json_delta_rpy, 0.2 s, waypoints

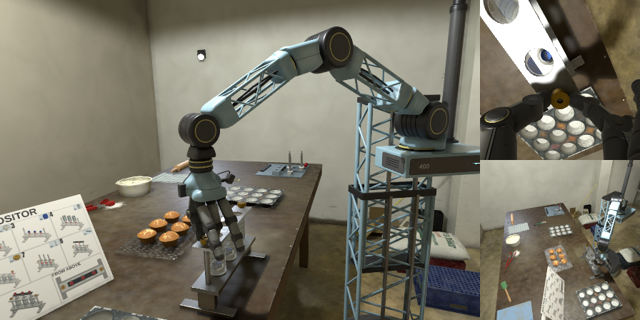R 378 -802 214, 0 0 -100, 85 53 0, 23, tips 0 -24 175, 30 108 169, 0 22 177, -30 109 170. Base. Camera 1142 -776 566, -98 9 -20, 10 99 -3

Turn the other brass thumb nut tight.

{"arm": {"position": {"x": 0.1, "y": 0.8, "z": 0.6}, "rotation": {"roll": 0.0, "pitch": 0.0, "yaw": -23.7}, "grip": 0.05, "thumb": {"thumb_x": 0.0, "thumb_y": 21.4, "thumb_z": -8.0}, "index": {"index_x": 0.0, "index_y": -7.8, "index_z": 4.9}, "middle": {"middle_x": 0.0, "middle_y": -30.2, "middle_z": -13.1}, "ring": {"ring_x": 0.0, "ring_y": -4.0, "ring_z": 2.5}}}
